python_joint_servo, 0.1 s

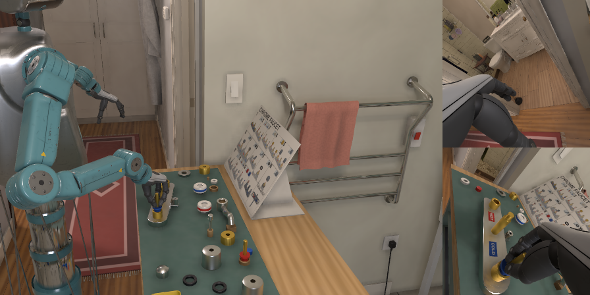R joints -34 38 2 129 29 -48 4, 284 -290 80, 6 1 -100, 94 32 6, 0, tips 16 39 124, 24 54 125, 6 55 125. L joints 49 79 -80 131 23 -62 83, 371 335 162, 0 0 -100, -98 -20 0, 96, tips 15 12 123, 21 -106 124, 4 -106 125. Torso joints 482. Base. Camera -210 -1383 780, 52 76 -39, 83 -55 2
right.servo_j([-0.594, 0.669, 0.038, 2.250, 0.510, -0.829, 0.061])
right.gripper.move(0.000)
right.move_thumb(0.016, 0.039, 0.124)
right.move_index(0.024, 0.054, 0.125)
right.move_middle(0.006, 0.055, 0.125)
left.servo_j([0.849, 1.370, -1.389, 2.279, 0.402, -1.082, 1.450])
left.gripper.move(0.096)
left.move_thumb(0.015, 0.012, 0.123)
left.move_index(0.021, -0.106, 0.124)
left.move_middle(0.004, -0.106, 0.125)
torso.move(0.482)
base.move(0.000, 0.000, 0.000)

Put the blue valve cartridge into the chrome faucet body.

right.servo_j([-0.589, 0.660, 0.022, 2.220, 0.502, -0.804, 0.050])
right.move_thumb(0.017, 0.052, 0.119)
right.move_index(0.022, 0.046, 0.122)
right.move_middle(0.006, 0.049, 0.122)
